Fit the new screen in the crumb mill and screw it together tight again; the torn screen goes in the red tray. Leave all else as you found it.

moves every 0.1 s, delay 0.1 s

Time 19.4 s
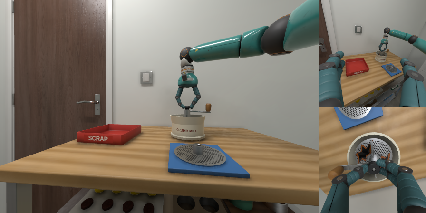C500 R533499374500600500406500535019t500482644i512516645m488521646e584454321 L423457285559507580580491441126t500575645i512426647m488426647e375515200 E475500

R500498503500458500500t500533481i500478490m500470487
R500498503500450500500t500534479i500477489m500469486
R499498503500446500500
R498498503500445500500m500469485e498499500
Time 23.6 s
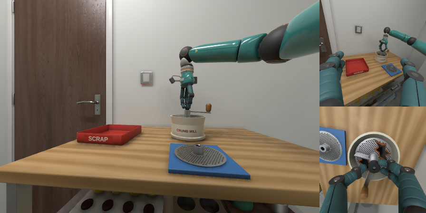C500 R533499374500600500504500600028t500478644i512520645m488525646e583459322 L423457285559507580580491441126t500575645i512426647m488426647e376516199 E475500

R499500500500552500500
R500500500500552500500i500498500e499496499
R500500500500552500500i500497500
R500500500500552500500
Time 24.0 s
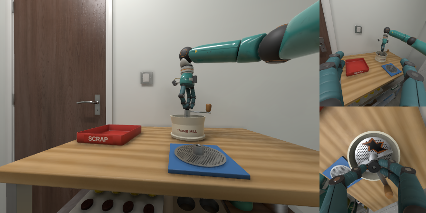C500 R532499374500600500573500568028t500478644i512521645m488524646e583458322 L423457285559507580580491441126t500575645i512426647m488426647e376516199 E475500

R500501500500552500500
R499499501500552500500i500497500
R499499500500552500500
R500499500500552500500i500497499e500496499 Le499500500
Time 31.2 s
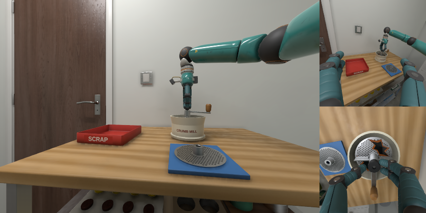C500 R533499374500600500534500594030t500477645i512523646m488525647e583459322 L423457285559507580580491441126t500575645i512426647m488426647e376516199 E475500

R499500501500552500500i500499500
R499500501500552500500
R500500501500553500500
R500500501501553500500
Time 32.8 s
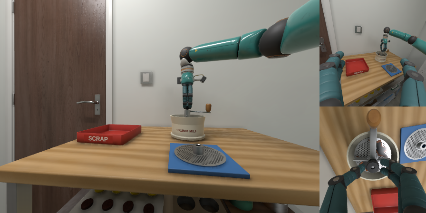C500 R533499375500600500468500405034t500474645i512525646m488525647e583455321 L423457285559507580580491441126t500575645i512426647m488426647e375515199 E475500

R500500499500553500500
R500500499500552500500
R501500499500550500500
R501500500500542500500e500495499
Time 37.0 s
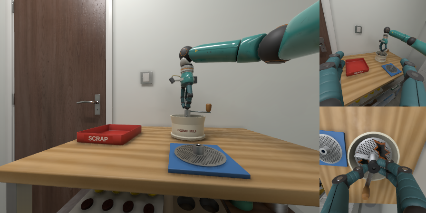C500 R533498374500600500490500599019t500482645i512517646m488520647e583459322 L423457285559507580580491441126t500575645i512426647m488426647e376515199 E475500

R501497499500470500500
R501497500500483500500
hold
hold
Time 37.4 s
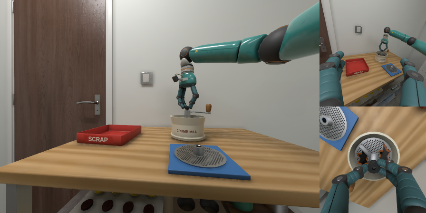C500 R533499374500600500445500584019t500482645i512517646m488520647e583459322 L423457285559507580580491441126t500575645i512426647m488426647e376516199 E475500

hold
Rt500513495i500490496m500489496
R501498499500501500500t500501500i500499500m500499500
R501499499500502500500t500499500i500501500m500501500
R500499500500506500500t500498500i500502500m500502500
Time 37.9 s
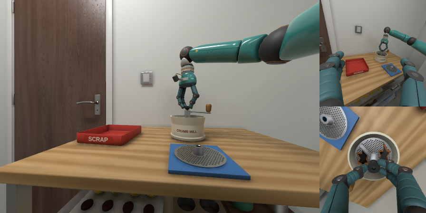C500 R533499374500600500445500584022t500481645i512519647m488521647e583459322 L423457285559507580580491441126t500575645i512426647m488426647e376516199 E475500

R500500500500519500500t500497499i500503499m500503499
R500501499500534500500t500495499i500505499m500504499
R500502499500546500500t500495500i500506500m500503500
R499501500500552500500i500504500m500501500e499497500 Le499500500
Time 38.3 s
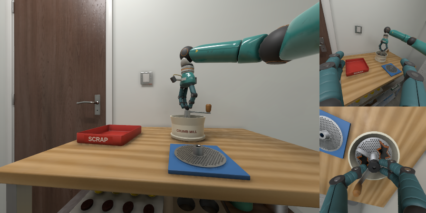C500 R533499374500600500478500598030t500477645i512523646m488525646e583459322 L423457285559507580580491441126t500575645i512426647m488426647e376516199 E475500

R499501500500555500500i500501500
R499500500500556500500
R499500501500555500500
R499500501500556500500
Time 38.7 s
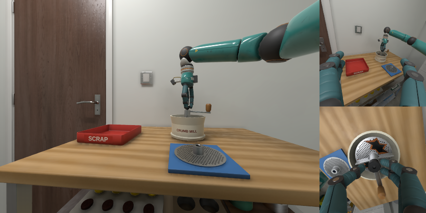C500 R533499374500600500556500583034t500474645i512525646m488525647e583458322 L423457285559507580580491441126t500575645i512426647m488426647e376515199 E475500

R499500501500556500500e499497499
R500500501500555500500
R500500501500556500500
R500500501500556500500
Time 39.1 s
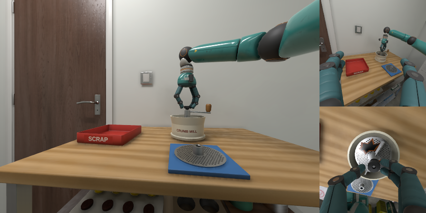C500 R532499374500600500599500515034t500474645i512525646m488525647e582458322 L423457285559507580580491441126t500575645i512426647m488426647e376516199 E475500

R500500501500556500500
R500500500500556500500
R500500500500556500500e501496498
R501500501500555500500
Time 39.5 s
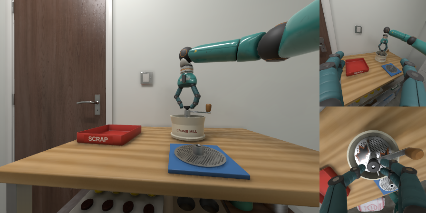C500 R532499374500600500577500437034t500474645i512525646m488525647e582458322 L423457285559507580580491441126t500575645i512426647m488426647e376516199 E475500

R501499501500555500500
R501500500500556499500
R501500500500556499500
R501500500500556500500
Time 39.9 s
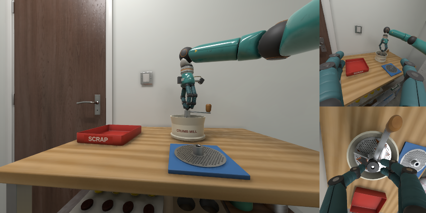C500 R533499374500600500506500400034t500474645i512525646m488525647e582456322 L423457285559507580580491441126t500575645i512426647m488426647e376516199 E475500

R501500500501556500500e501494498
R501500499500556500500
R500499499500555500500
R501499500500554500500
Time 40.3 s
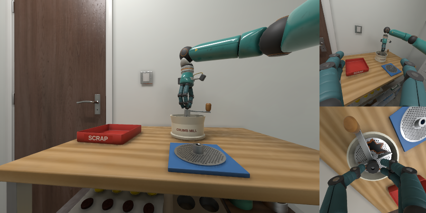C500 R533498374500600500431500428034t500474645i512525646m488525647e583454321 L423456285559507580580491441126t500575645i512426647m488426647e375515199 E475500

R501501500500544500500
R500501499500532500500
R500500499500518500500
R500499500500508500500
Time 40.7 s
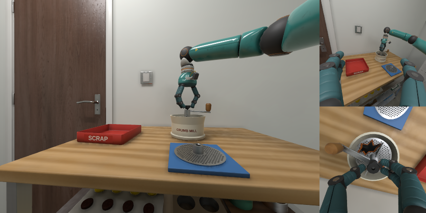C500 R533498374500600500402500478034t500474645i512525646m488525647e583454321 L423456285559507580580491441126t500575645i512426647m488426647e375515199 E475500

hold
hold
R500500500500499500500t500503500i500496500m500496500
R500500500500498500500t500510500i500489500m500489500
R500500500500497500500t500506499i500496499m500495499
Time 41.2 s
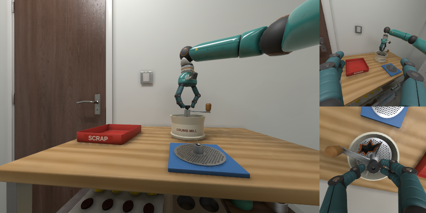C500 R533498374500600500402500482033t500475645i512524646m488525647e583454321 L423456285559507580580491441126t500575645i512426647m488426647e375515199 E475500

R500501500500494500500t500501500i500498500m500498500
R500501500500486500500t500503499i500498500m500497499
R500500500500476500500t500513496i500490498m500489497
R499500501500463500500t500522491i500483494m500482494
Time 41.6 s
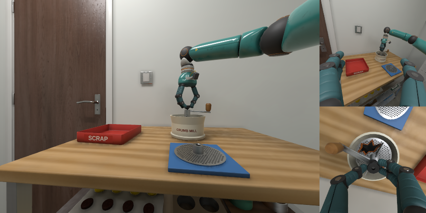C500 R533498374500600500404500471024t500479645i512519646m488520647e583454321 L423456285559507580580491441126t500575645i512426647m488426647e375515199 E475500

R499500501500453500500t500518493i500487495m500485495
R499500501500449500500t500518493i500487495
R498499500500448500500t500520492i500486495m500484495e499499500
R498500500500447500500t500521491i500485494m500483494
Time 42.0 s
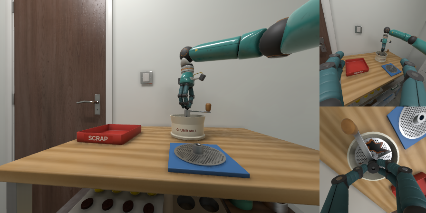C500 R533498375500600500440500420020t500481645i512517646m488518646e583455322 L423456285559507580580491441126t500575645i512426647m488426647e375515199 E475500

R498500500500447500500t500524489i500483493m500481493
R498499499500448500500t500525488i500482493m500480492
R498500499500447500500
R497500499499447500500
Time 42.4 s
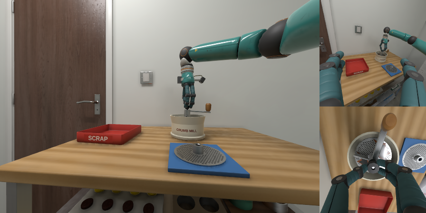C500 R533498375500600500513500401019t500481645i512517646m488518646e583456322 L423456285559507580580491441126t500575645i512426647m488426647e375515199 E475500

R497499498499447500500
R498499498500447500500e500500500
R498499498500447500500
R498499497500447500500
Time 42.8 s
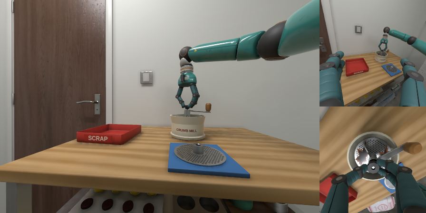C500 R533498375500600500579500439019t500481645i512517646m488518646e582456322 L423456285559507580580491441126t500575645i512426647m488426647e375515199 E475500

R498499497500447500500
R499498497499447500500
R499498497499447500500e500497499
R499498497500447501500
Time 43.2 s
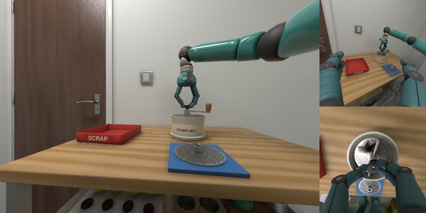C500 R532498375500600500599500512019t500481645i512517646m488518646e582457322 L423456285559507580580491441126t500575645i512426647m488426647e375515199 E475500

R500497497500448501500
R501497497499447500500i500481492
R501497497499448500500
R501497497500448500500
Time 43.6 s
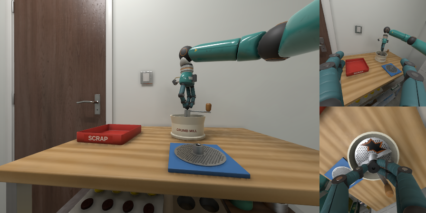C500 R532498374500600500562500579019t500481645i512517646m488518647e582457322 L423457285559507580580491441126t500575645i512426647m488426647e375515199 E475500

R501497498500447500500
R501497498500448500500
R502497498500449500500
R502497499499458500500
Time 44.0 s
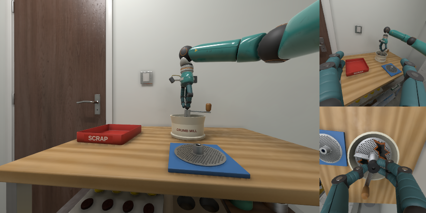C500 R533498374500600500490500599019t500482645i512517646m488519647e583458322 L423457285559507580580491441126t500575645i512426647m488426647e375515199 E475500

R501497499499469500500
R501497499500483500500
hold
hold
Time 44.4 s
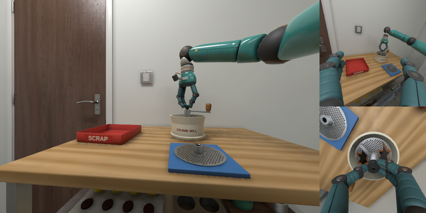C500 R533498374500600500445500584019t500482645i512517646m488519647e583459322 L423457285559507580580491441126t500575645i512426647m488426647e375515199 E475500

Rt500518492i500485494m500484494
R501498499t500506498i500495498m500494498
R501498499500502500500t500499500i500501500m500501500
R500499499500506500500t500498500i500502500m500502500
R500500499500519500500t500497500i500503500m500503500e499497499
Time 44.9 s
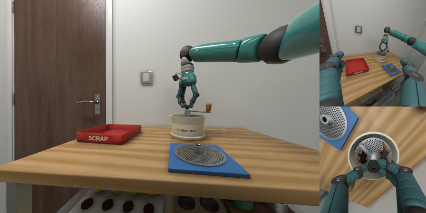C500 R533498374500600500447500585023t500480645i512519647m488521647e583459322 L423457285559507580580491441126t500575645i512426647m488426647e375515199 E475500

R500501499500534500500t500496500i500503500m500503500
R500501500500545500500t500495500i500505500m500504499
R499501500500551500500t500497500i500505500
R499501500500553500500m500501500
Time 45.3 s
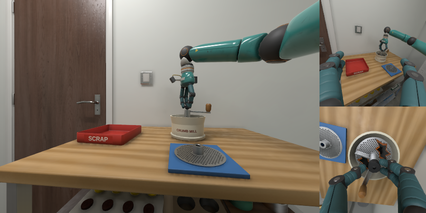C500 R533498374500600500497500600032t500475645i512523647m488525647e583459322 L423457285559507580580491441126t500575645i512426647m488426647e376515199 E475500

R499500500500553500500t500499500i500501500e498496499
R499500501500554500500m500499500
R499499501500554500500
R499500501500554500500
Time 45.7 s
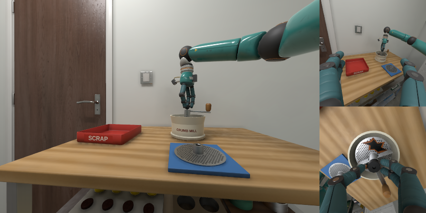C500 R532498374500600500569500572034t500474645i512526647m488525647e583457322 L423457285559507580580491441126t500575645i512426647m488426647e375515199 E475500

R500500501500553500500
R500500501501554500500
R500500500501554500500
R500500500500554500500e500496499
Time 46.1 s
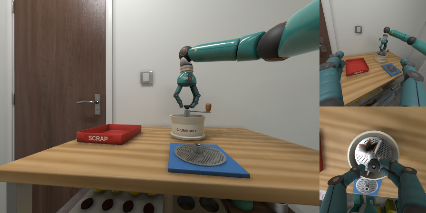C500 R532498374500600500600500501034t500474645i512526647m488525647e582457322 L423456285559507580580491441126t500575645i512426647m488426647e375515199 E475500

R501500501500554500500
R500500501500553500500
R501501501500554500500
R501500501500554500500
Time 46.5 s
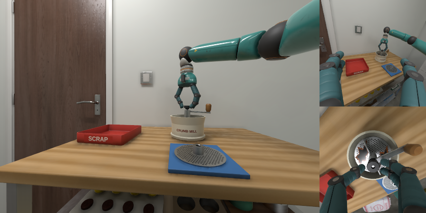C500 R532499374500600500571500430034t500474645i512526647m488525647e582457322 L423457285559507580580491441126t500575645i512426647m488426647e376515199 E475500

R501499501500554500500
R500500500500553500500
R500500500500553500500e501496498
R501500500500554500500
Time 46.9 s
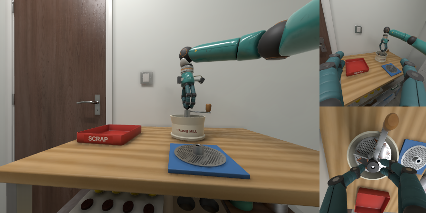C500 R533498375500600500499500400034t500474645i512526647m488525647e582456322 L423457285559507580580491441126t500575645i512426647m488426647e376515199 E475500

R501499499500554500500
R501500499500554500500
R501500499500552499500
R501500500500543500500
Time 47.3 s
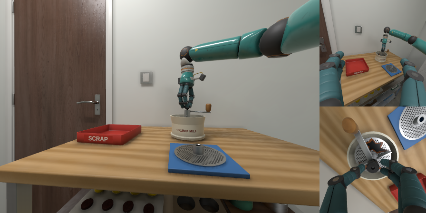C500 R533498374500600500428500431034t500474645i512526647m488525647e583455321 L423457285559507580580491441126t500575645i512426647m488426647e375515199 E475500

R500500500500531500500
R500500500500518500500
R500500500500508500500
hold
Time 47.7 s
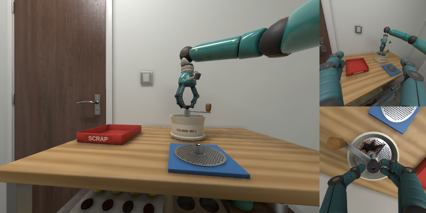C500 R533498374500600500407500464034t500474645i512526647m488525647e583455321 L423457285559507580580491441126t500575645i512426647m488426647e375515199 E475500

hold
R500500499500499500500t500503501i500495500m500496500
R499500499500498500500t500510501i500489500m500489500
R499500500500497500500t500506499i500495499m500495499
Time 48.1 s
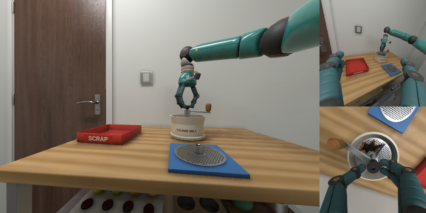C500 R533498374500600500407500464031t500475646i512523647m488523647e583455321 L423457285559507580580491441126t500575645i512426647m488426647e375515199 E475500

R500500500500494500500t500503500i500497500m500498500
R500500500500486500500t500506498i500497499m500496499e499497500
R499499500500476500500t500516494i500489496m500487496
R499499501500463500500t500525489i500482493m500480493
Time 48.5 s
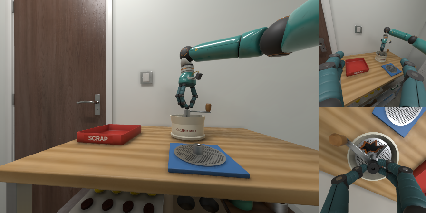C500 R533498374500600500413500450023t500479646i512518646m488520647e583454321 L423457285559507580580491441126t500575645i512426647m488426647e375515199 E475500

R499500501500452500500t500528486i500481492m500478491
R498499501500446500500t500527487i500482493
R497499500500446500500
R497499500500446500500
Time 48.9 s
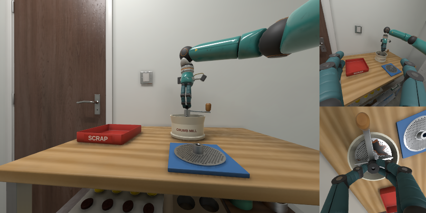C500 R533498375500600500466500406019t500481645i512516646m488518646e583455321 L423456285559507580580491441126t500575645i512426647m488426647e375515199 E475500

R497499499500445500500
R497499499500445500500e498499501
R497499498500446500500
R497499498500446500500
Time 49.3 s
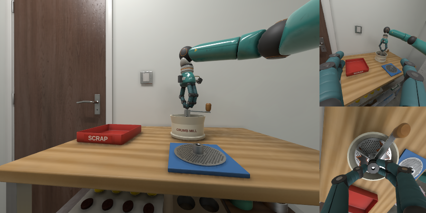C500 R533498375500600500552500415019t500481645i512516646m488518646e582456322 L423456285559507580580491441126t500575645i512426647m488426647e375515199 E475500

R497499497499446500500
R497498497499445500500
R498498497499445501500
R498498496500446501500
